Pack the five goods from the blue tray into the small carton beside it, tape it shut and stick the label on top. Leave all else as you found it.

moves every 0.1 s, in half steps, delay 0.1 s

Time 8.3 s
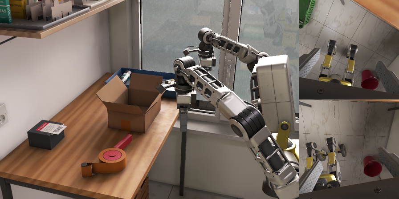C525 R560660629500600500504500600110e622639641 L529664545500600500504500600110e573635494

hold
R500498500 L500498500
R500490500e500490500 L500490500e500490500
R500480500e500480500 L500480500e500480500
R500472500e501470502 L500472500e500470500
R500464500e500464500 L500464500e500462500
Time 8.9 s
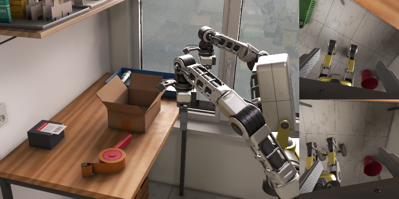C525 R560658629500600500504500600110e622637641 L529662545500600500504500600110e573633494

R500456500e499458498 L500456500e501458502
R500448500e499454496 L500448500e500460506
R500450500e499456496 L500450500e498460505
R500456500e500458500 L500456500e498460501
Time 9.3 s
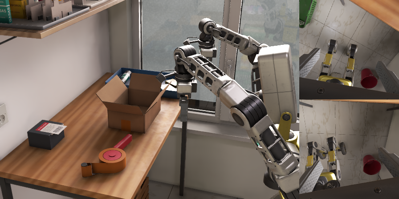C525 R560649629500600500504500600110e622629641 L529652545500600500504500600110e573625495

R500460500e501460502 L500460500e500458500
R500460500e500458500 L500460500e500458500
R500458500e500458500 L500458500e500458500
R500460500e500458500 L500460500e500458500
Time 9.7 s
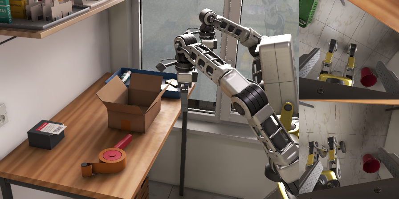C525 R560640629500600500504500600110e622620641 L529643545500600500504500600110e573616495

R500458500e500458500 L500458500e500460500
R500460500e500460500 L500460500e500460500
R500460500e500460500 L500460500e500460500
R500462500e501460502 L500462500e500460500
